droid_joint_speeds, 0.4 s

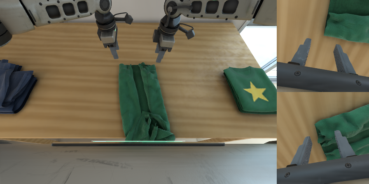R joints 89 24 -106 78 -82 68 -38, 508 -91 101, 0 12 -99, -100 0 0, 49. L joints 83 23 -96 71 90 -76 -41, 533 104 99, 0 -9 -100, -100 -2 0, 49. Torso joints 445. Base. Head 0 62. Camera 105 0 499, 47 0 -88, 0 -100 0

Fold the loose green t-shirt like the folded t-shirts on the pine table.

[-0.04, -0.10, 0.02, -0.22, 0.03, 0.03, -0.11, 0.56, -0.02, -0.07, 0.01, -0.08, 0.00, 0.00, -0.05, 0.56, 0.000, 0.000, 0.000, 0.000, 0.00, 0.00]
